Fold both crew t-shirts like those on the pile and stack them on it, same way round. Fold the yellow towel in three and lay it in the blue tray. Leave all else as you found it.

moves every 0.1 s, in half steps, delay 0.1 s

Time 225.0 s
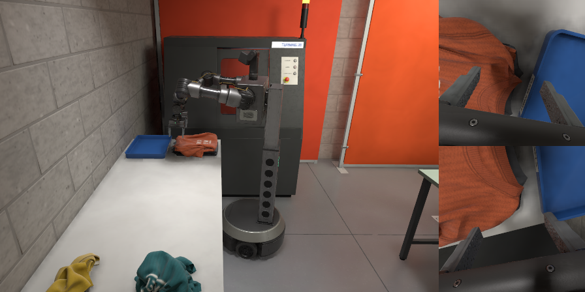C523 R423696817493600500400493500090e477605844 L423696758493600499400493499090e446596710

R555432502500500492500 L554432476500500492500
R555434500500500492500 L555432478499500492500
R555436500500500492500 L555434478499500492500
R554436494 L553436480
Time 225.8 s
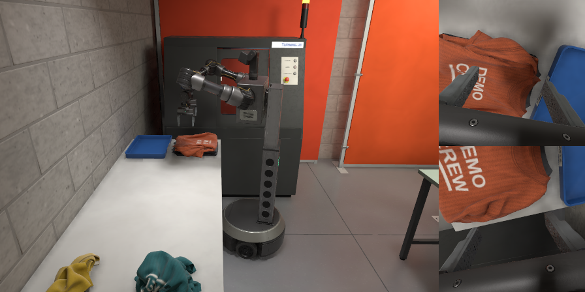C523 R443672813499600500400499500090e483584856 L443672750499600499400499499090e452578695

R543452445e511454473 L544452486e523460479
R536462453e513454469 L535462491e517468485
R528472462 L526472495e512478490
R515484481 L514484497
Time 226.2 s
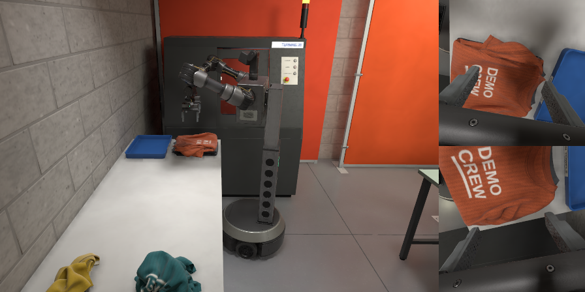C523 R450663804499600500400499500090e486575851 L451663747499600500400499499090e456571691

R505494493
R500500500 L500500502
hold
hold
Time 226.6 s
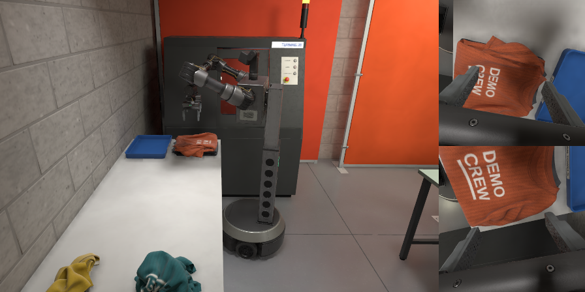C523 R451662802499600500400499500090e487573850 L452662747499600499400499499090e456569691

R500500502500500498490 L501500496502506502490
R501500506498500498500 L501502494503514504500
R500502510496500499500 L498504490505524503500
R499504514494498501500 L498506490505532505500
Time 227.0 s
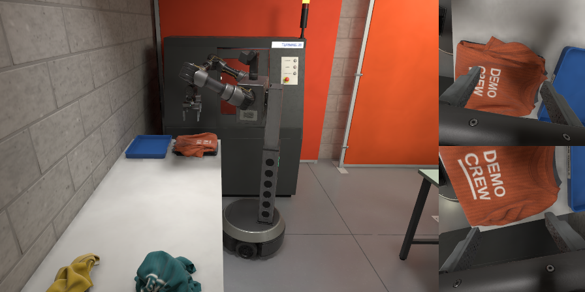C523 R452662803500600499400500500083e487573850 L452662747498600501400498505080e457569689

R499504518494500501500 L498506488507538507500
R499504518494500499500 L499508486507542507500
R501504516492500500500 L499508486507542507500
R499506516492500500500 L501510484507542507500e506508464
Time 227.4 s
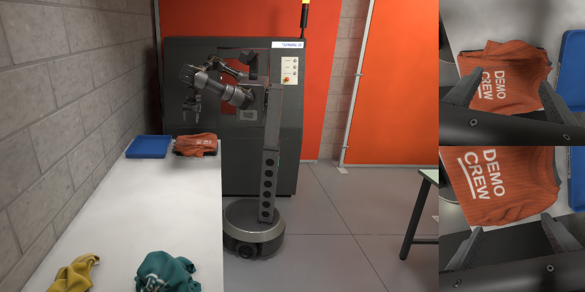C523 R451663806500600495400500500080e487574855 L451663744495600506405494530080e457571684

R499508518492500500500 L499510486508542509500
R500508520494500499500 L500510488507542507500
R502508520494500499500 L500510488507542507500
R499508518494500501500 L500510488507542507500
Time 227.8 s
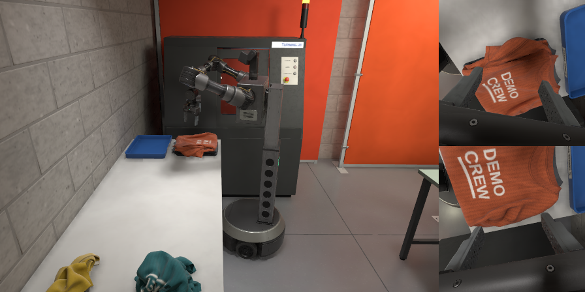C523 R451664809500600490400500499080e489576862 L451665742493599513417487554080e458573677

R499510518492500501500 L502512487508542509500
R499510518492500500500 L500512488508542509500
R500510520492500500500 L500512490507542507500
R500510520494500499500 L500512490507542507500
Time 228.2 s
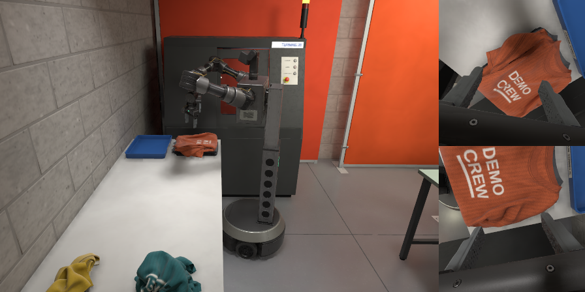C523 R451666813500599485400500499080e490579868 L451668739492598520436480574080e459578669

R501512518494500499500 L502514489507542507500e509522464
R501512518494500499500 L502514487507542507500e511520463
R501512518492500500500 L502514487507542507500e512520465
R500512520492500501500 L502514489507542507500
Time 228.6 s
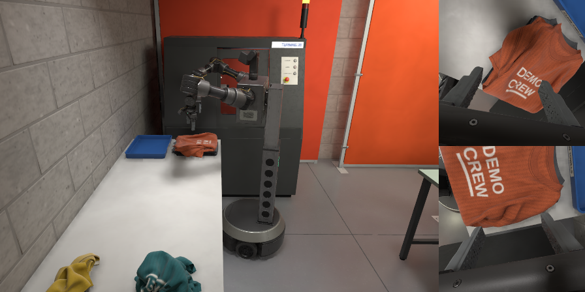C523 R451668816501598481400501499080e491582873 L451670737495596526460474588080e460582662

R500512520492500500500 L502514491508540509500
R500512520494500499500 L502514491508540509500
R500512520494500499500 L502516491508542509500
R499514518492500500500 L500516490508542511500
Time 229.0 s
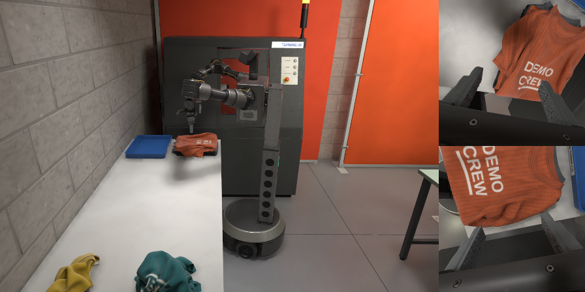C523 R451671820501597476400501499080e493585878 L452673735497595532487468594080e462587656

R500514520490500500500 L500516492509538515500
R500514520488500500500 L500514492512536518500
R502512522488500500500 L500514492512536522500
R502514520488500500500 L500514492512536522500e522526463
